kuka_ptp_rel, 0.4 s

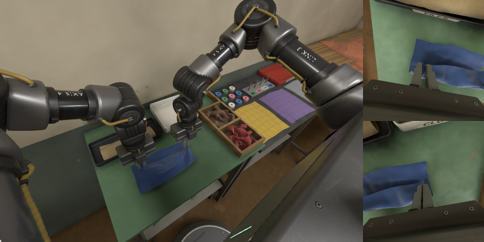R joints 106 8 -122 112 -57 7 15, 441 -87 64, -4 0 -100, -7 -100 0, 2. L joints 107 11 -121 110 -58 8 2, 458 102 72, -3 0 -100, -8 -100 0, 9. Torso joints 755. Base. Camera 162 175 615, 52 -43 -74, -60 -80 5

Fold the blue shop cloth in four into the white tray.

R: PTP_REL {A1 -0.23, A2 -0.04, A3 -0.15, A4 -0.63, A5 0.05, A6 0.11, A7 -0.52}
R: GRIP(3.1)
L: PTP_REL {A1 -0.22, A2 -0.03, A3 -0.15, A4 -0.61, A5 0.05, A6 0.10, A7 -0.52}
L: GRIP(4.5)
